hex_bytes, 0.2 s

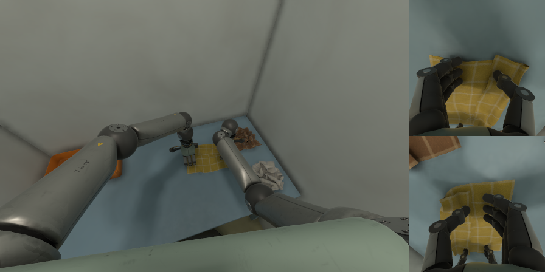R 114 749 459, -2 100 1, 17 1 -98, 23, tips 0 -22 145, 23 20 146, 0 19 147, -23 19 147. L -87 771 441, 1 100 -1, -17 1 99, 58, tips 0 40 145, 23 -35 146, 0 -35 147, -23 -36 147. Base. Head -7 52. Camera 1590, 0 79 62, 100 0 0

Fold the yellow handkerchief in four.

8037DB802810800800D948008008008008008008008008008008008008008008008008008008E1800800800800800800800800800800800800800800800800800
